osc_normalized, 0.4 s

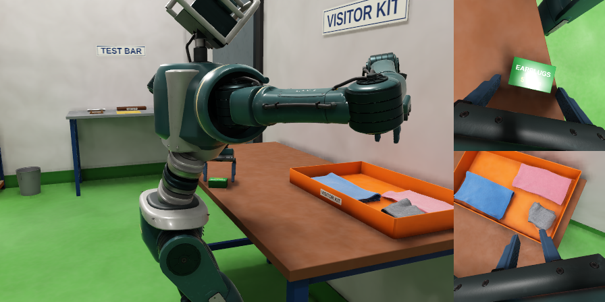R 475 -226 266, 41 30 -86, 59 -81 0, 36. L 191 359 25, -16 -34 -93, -90 44 -1, 100. Base. Camera -249 -1028 434, 32 93 -20, 95 -32 -1

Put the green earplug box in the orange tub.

[0.000, 0.000, 0.000, 0.000, 0.000, 0.000, 0.35, 0.001, -0.003, -0.016, 0.000, 0.000, 0.000, -0.82, 0.000, 0.000, 0.000]
